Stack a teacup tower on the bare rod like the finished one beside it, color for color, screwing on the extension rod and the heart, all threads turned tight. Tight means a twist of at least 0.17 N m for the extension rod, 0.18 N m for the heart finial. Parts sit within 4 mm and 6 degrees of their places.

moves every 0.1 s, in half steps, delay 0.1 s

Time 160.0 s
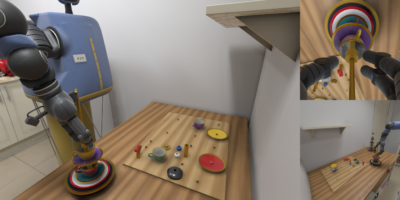C521 R445571364525594524432499573040t500469676i515531678m485531679e319485319

R499398504500528500500t500487500i500512500m500513499e483484509
R498400503499534502500t500479500i500520500m500520499e493476509
R501408506494530511500t500475500i500525500m500525500
R504422508490526520500i500519500m500519500
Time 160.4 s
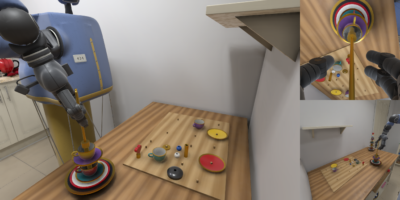C521 R445550364529594517450500586070t500453677i515545678m485545678e319477320

R507436508489520527500e579394503
R507442508488516531500t500496500e586376514
R505440507487512530500e586374524
R503440505488510529500e574372538
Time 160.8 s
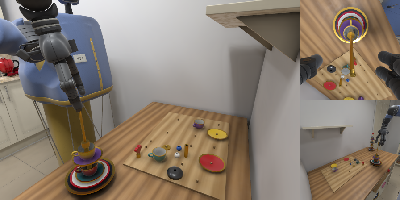C521 R446537365512599506463499593099t500439677i515560678m485560678e337451323

R502444504492508519500e545396540
R499450504497506510500e517434531
R497470500e501470516
R499488502499500502500e500494503
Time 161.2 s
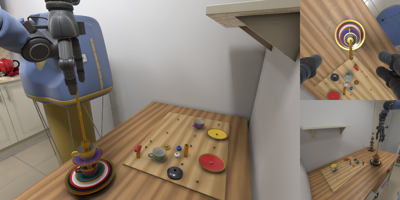C521 R446526365500600501468499595100t500438677i515560678m485560678e342434330

R500498503e501504498
hold
R503498505t500498500i500502500m500502500
R517508511t500496500i500505500m500504500
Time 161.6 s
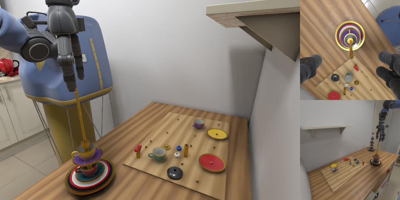C521 R446526365500600501468499595100t500438677i515560678m485560678e344434330

R536522518
R560538527i500503500
R577550532e584492497
R584556532e592496499
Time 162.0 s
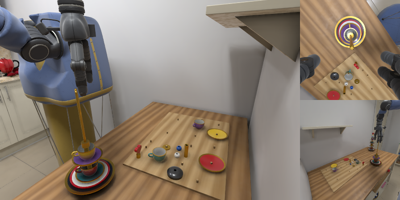C521 R455532368499600501468499595107t500435677i515564678m485564678e359431330

R585558531e595504498
R585558528e595512498
R584560525e597516499
R587560522e596520501
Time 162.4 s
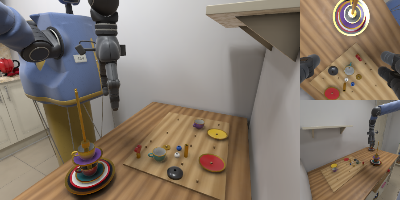C521 R474546374498600501468499595107t500434677i515564678m485564678e382431331

R589558519e595524505
R590558517
R590556517
R590556517
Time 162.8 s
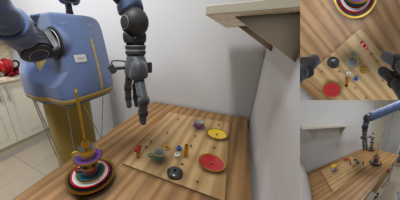C521 R493559378498600501468498595107t500434677i515564678m485564678e405436334

R590556517498500496500e590532517
R590554517e590532522
R590552517e587536525
R591554520498498496500e586542526
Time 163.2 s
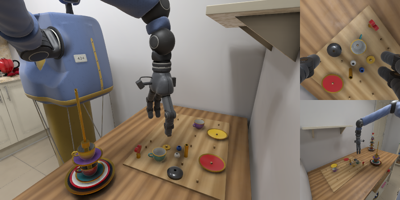C521 R513572381499600501468499595107t500434677i515564678m485564678e425443339

R591554520e585544528
R592554519498500496500e582544531
R590554517e580548534
R589558513498500496500e577552535
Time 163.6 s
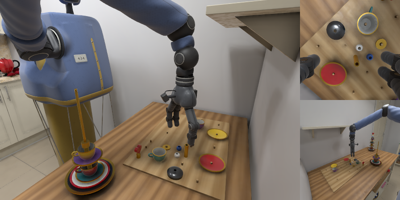C521 R533584385500600500467500594107t500434677i515564678m485564678e444451347

R589560506e574556535
R582562493e567560532
R570562479e555558527
R551550471500500500500e539552518
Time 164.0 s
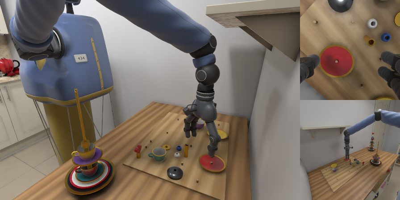C521 R551598385500600500467500594107t500434677i515564678m485564678e459463355

R532534472e525554504
R515516481
hold
hold
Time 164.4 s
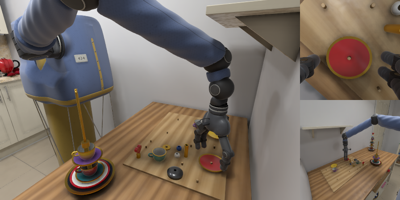C521 R558606380499600501467499594107t500434677i515564678m485564678e462469356

R500496503
R500500503
R500514503
R499528504
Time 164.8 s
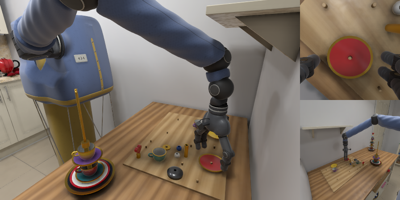C521 R558606380500600500467500594107t500434677i515564678m485564678e462470356

R498530503
R499524502501502498500
R500516503
R499512504500500500500
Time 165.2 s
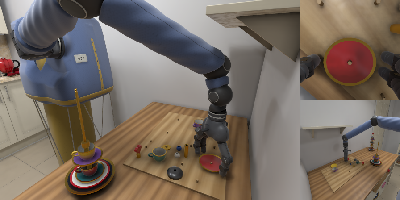C521 R558612380500600501468499595107t500434677i515564678m485564678e463474355

hold
hold
R499502502
Rt500505500i500496500m500496500
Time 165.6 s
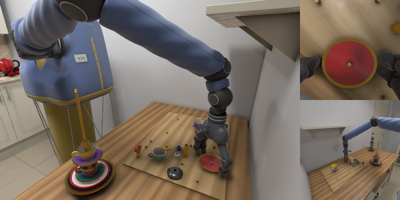C521 R558613380500600501468499595107t500435677i515564678m485564678e463475355

Rt500514500i500487500m500487500
R498502503t500513500
Ri500494500m500494500
Rt500495500i500494501m500500501
Rt500499500i500496500m500496500
Rt500505500i500493500m500491500
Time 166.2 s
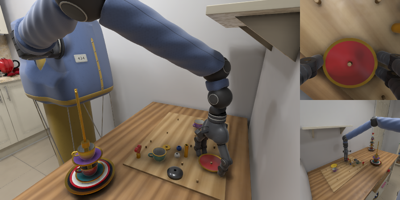C521 R558613380500600501468499595094t500440677i515556678m485557678e463475355

Rt500512500i500489500m500488500
hold
Rt500514500i500488500m500486500
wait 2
R499492502
R499482502
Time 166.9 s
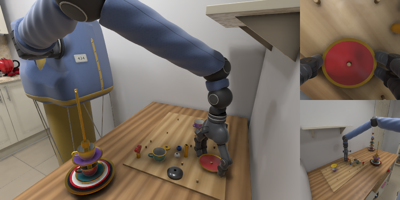C521 R558613380500600501468499595090t500441677i515552678m485555678e463475355

R498472503
R498466503498500499500
R495456506498500496500e491476498
R491444508495500493500e481466492
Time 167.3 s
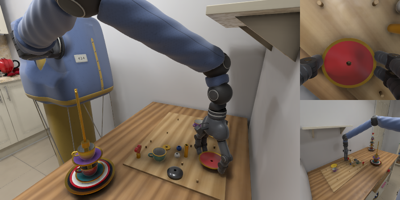C521 R557608380501600500468500595090t500441677i515552678m485555678e461470354

R473432515494500488500e459452478
R452428519492500484500
R432426516494500488500
R417430512
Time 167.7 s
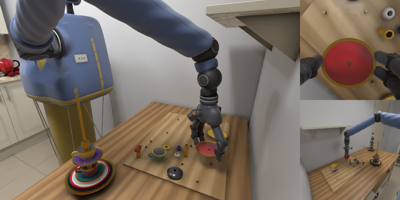C521 R550594383510599495468508594090t500441677i515551678m485554678e448458348

R411436504502500504500
R408442497e429462467
R405448492504500508500e428464469
R403450488504500511500e427470471
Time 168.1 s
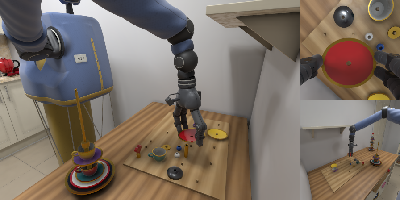C521 R531580383510599496468508594090t500441677i515551678m485555678e432448340

R404450483506500512500e427476471
R405450482506500512500e424480471
R406448477504500511500e418476474
R406446477503500510500e414478476
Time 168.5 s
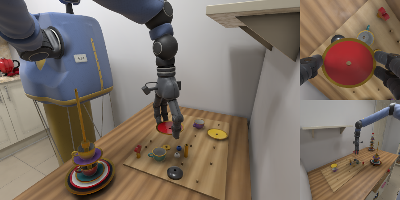C521 R510570379504600499467502595090t500441677i515551678m485554678e413443334

R407440476502500507500e409478477
R412438477e405478479
R416432475e405480485
R422428477e405480489
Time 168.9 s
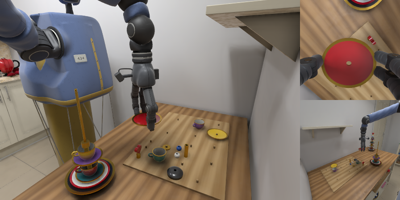C521 R490558373502600500467501595090t500441677i515551678m485554678e392437329

R426422478e408480494
R429416480e412480499
R433412485e416482503
R434410487e419482506
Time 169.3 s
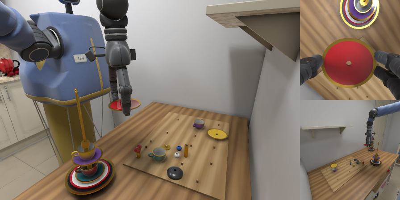C521 R474541368502600500467501595090t500441677i515551678m485554678e371433329

R431412491e419484506
R425422495e419492506
R417448499e416508500
R410478501e414518499
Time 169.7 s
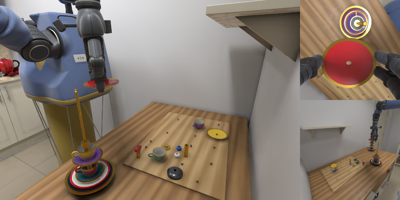C521 R459524365502600500467501595090t500441677i515551678m485554678e352431330

R425500502e431520497
R448510502e452518496
R475508503e477512497
Re491506498
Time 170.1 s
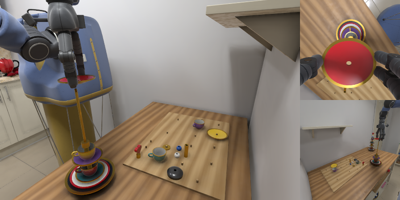C521 R444525365501600500467500595090t500441677i515551678m485554678e341434330

R500498503
hold
hold
hold
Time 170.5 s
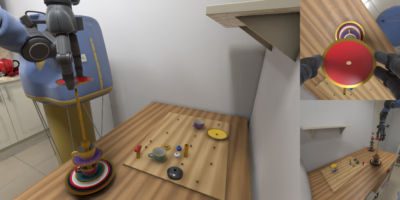C521 R444525365500600500467500595090t500441677i515551678m485554678e342434330

R496504505
R496512505502500501500
R498514506
R499512504
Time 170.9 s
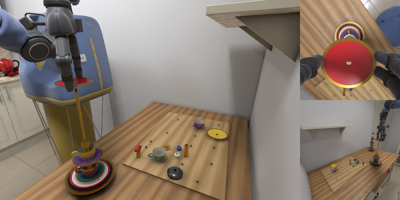C521 R444527365500600501467499595090t500441677i515551678m485554678e342435329

R499514504
R499518504
R500532503
R499548502500500497500e494530485
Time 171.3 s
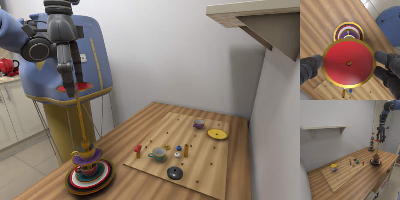C521 R444532366500600501467499595090t500441677i515551678m485554678e343438328

R496560502503500490500e466556479
R493562502506500479500e434586474
R492562501507500475500
R492562501508500473500
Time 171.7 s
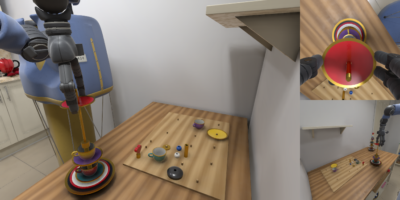C521 R443545365509600504467499595090t500441677i515551678m485554678e333452323

R494564501508500481500
R498564503504500488500
R501562506e483546492
R499562504e492534494
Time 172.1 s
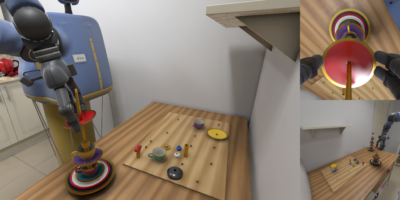C521 R443560365521597508467499594090t500441677i515551678m485554678e325467320

R500556503e495540491
R499550502e496550489
R499534502e496544492
R498520503e491532495
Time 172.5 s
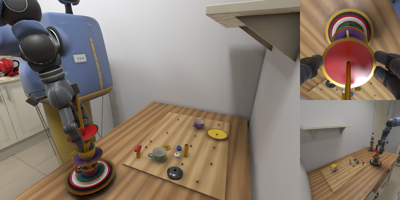C521 R443572365521597508467499594090t500441677i515551678m485554678e327474318

R499506504e491520498
Rt500511500i500492500m500490500
R500498503t500504500i500497500m500497500
Rt500499500i500501500m500501500
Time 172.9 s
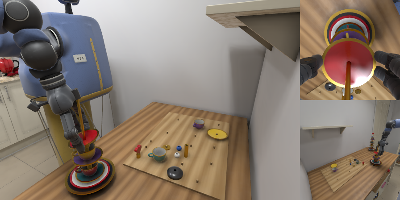C521 R443574365521597508467499594090t500441677i515552678m485555678e327476318

Rt500498500i500502500m500502500
Rt500497500i500503500m500503500
Rt500496500i500504500m500504500
Rt500495500i500509500m500506500
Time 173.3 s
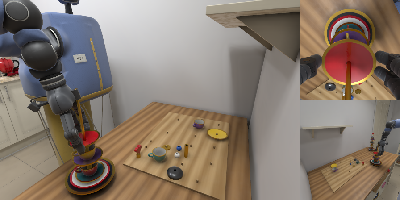C521 R443574365521597508467499595095t500438677i515554678m485557678e327476318

Rt500498500
hold
Rt500501500
hold
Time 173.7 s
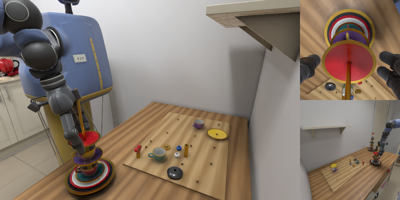C521 R443574365521597508467499595104t500436677i515562678m485562678e327476318

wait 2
R499474504
R500446503
R503422502
R512410504t500505500i500496500m500496500e498464509
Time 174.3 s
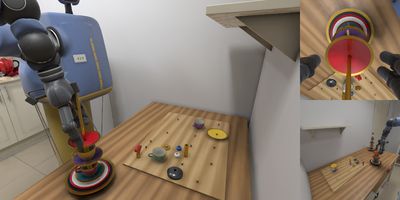C521 R443564365522597508467500595104t500436677i515562678m485562678e325473319

R541414509500502500500t500513500i500488500m500488500
R569430516i500488500
R589452526501502498500i500488500m500488500
R593470534500504497500t500504500i500495500m500495500e587444502
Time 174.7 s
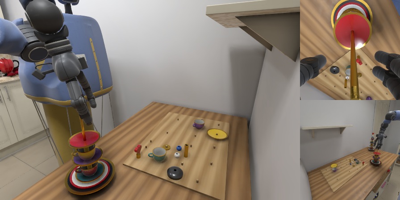C521 R456549368522597508469499595080t500448677i515550678m485551678e339459319

R590492540500504497500t500503500i500495500m500495500e592452503
R588514546501504496500t500504500e594468503
R581538546t500501500i500499500m500499500e592488499
R572556541501504496500t500506499i500495499m500495499e588506495
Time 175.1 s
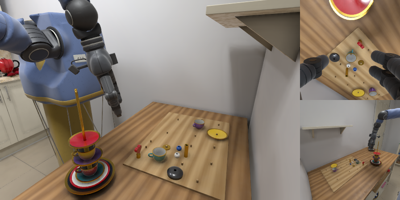C521 R475552377523597507471499596073t500451677i515546678m485547678e362449321

R565570533501504496500t500502500i500498500m500498500e582522493
R561578530501504496500t500506500i500495500m500495500e577530492
R557584524501504493500t500499500i500502500m500501500e573538494
R554586522501504493500i500502500e569542493
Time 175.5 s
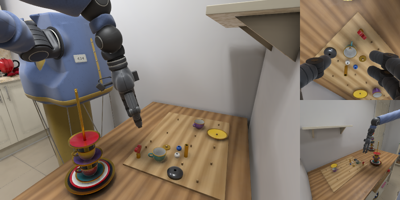C521 R490569383525597507474500597065t500456677i515543678m485543678e382452321

R552586521501504496500
R552586518501504496500
R548586517
R543580516501502496500e557548502
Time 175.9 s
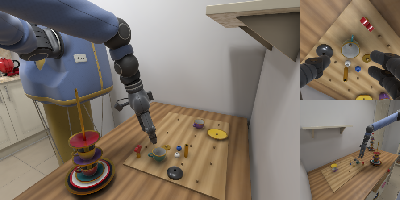C521 R501588387527596507477499597069t500453676i515545678m485545678e399462321

R533564513500502497500
R523544510
R511520506500502497500
R502506504
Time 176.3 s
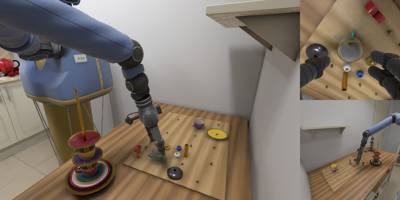C521 R507598389528596507478499598070t500453676i515545678m485545678e407467322

R499498502
hold
hold
hold
R499518502
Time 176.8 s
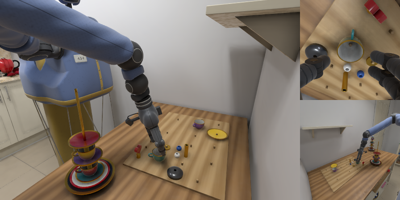C521 R507598389529596507478499598070t500453676i515545678m485545678e407468321

R497536500498498499500
R500538500
R499530502
R499522502e506514499
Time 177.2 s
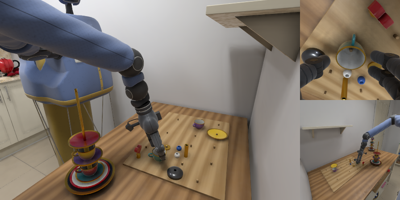C521 R507605388529596507477500597070t500453676i515545678m485545678e409473321

R498514503
hold
R500500503
Rt500504500i500496500m500496500
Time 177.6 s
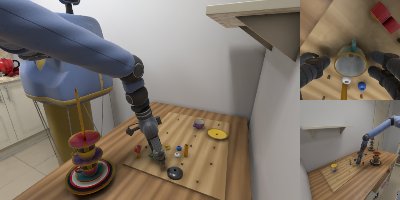C521 R507608388529595507477500597070t500453676i515545678m485545678e410474321

Rt500512500i500488500m500488500
Rt500512500
Rt500512500i500488500m500488500
Rt500502500i500498500m500498500
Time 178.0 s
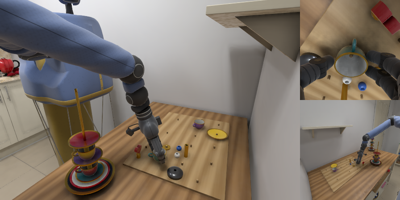C521 R507608388529595507477500597050t500463677i515535678m485536678e410474321

Rt500504499i500498499m500497499
Rt500508497i500496498m500494498
Rt500508498i500496499
Rt500509498i500494499m500492499
hold
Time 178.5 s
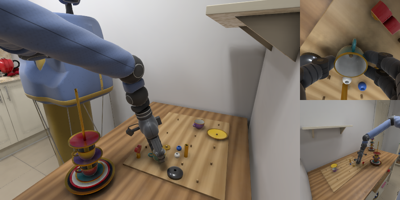C521 R507608388529595507477500597047t500465676i515534677m485535678e410474321

hold
R499486502
R499476502
R499470502
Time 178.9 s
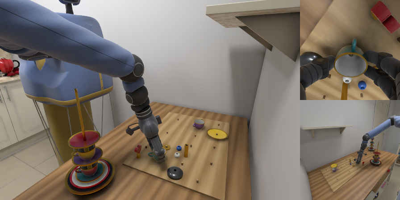C521 R507606388529595507477500597047t500465676i515534678m485535678e409473321

R499468504
R500454503
R499436502e482464504
R492414501e469452504
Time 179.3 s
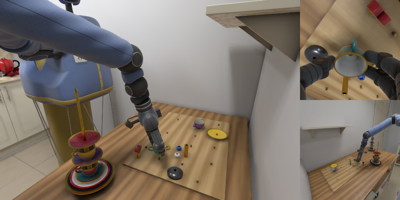C521 R507597388529595507477500597047t500465676i515534678m485535678e406467321

R486400499e456446504
R471400492
R457404487
R450406483e418464494
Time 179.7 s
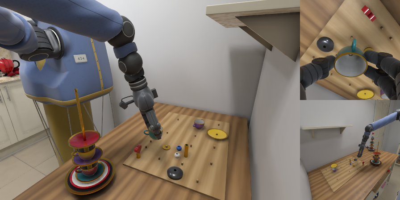C521 R501576386530595507477500597047t500465676i515534678m485535678e393456321

R445410483e414466496
R441412482e410472498
R441414482500500503500e408480497
R439414480e409486500
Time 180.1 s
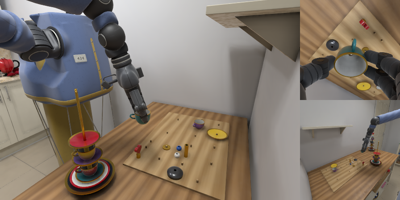C521 R489557381529595507477500597047t500465676i515534678m485535678e374449321

R438414479e408490501
R438416479e408492504
R438416479
R438418479
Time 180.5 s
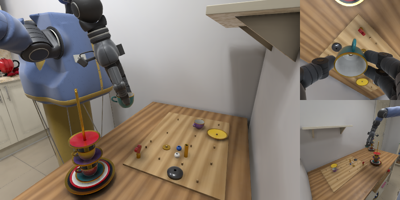C521 R475539376529595507477500597047t500465676i515534678m485535678e354447322

R435418480
R430422479e414510509
R427428476e414516509
R421448474e415534505
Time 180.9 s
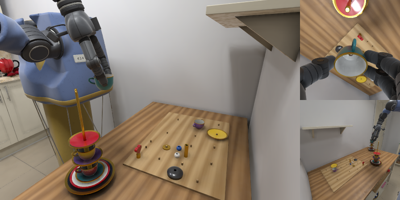C521 R460523371530595507477500597047t500465676i515534678m485535678e335449324

R420472473e419552500
R433492478e434550500
R451502485
R477504494
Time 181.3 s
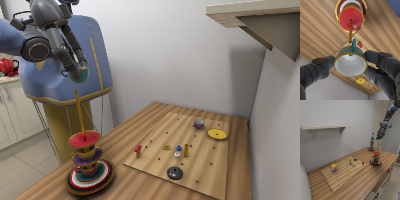C521 R446520365529595507477500597047t500465676i515534678m485535678e321459324

hold
R500498503
hold
hold
